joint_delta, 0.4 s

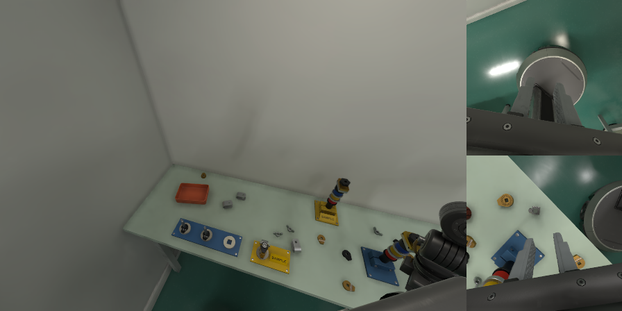R joints 83 99 -122 131 -72 -23 91, 135 -542 122, -19 -10 -98, -48 88 0, 28. L joints -33 16 -17 135 20 -100 -148, 189 259 19, 0 0 -100, 50 -87 0, 30. Torso joints 827. Base. Camera 131 -18 749, 73 -15 -67, -21 -98 0

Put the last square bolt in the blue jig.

R469561484407577545496500 L500500500500500499499500 B500500500
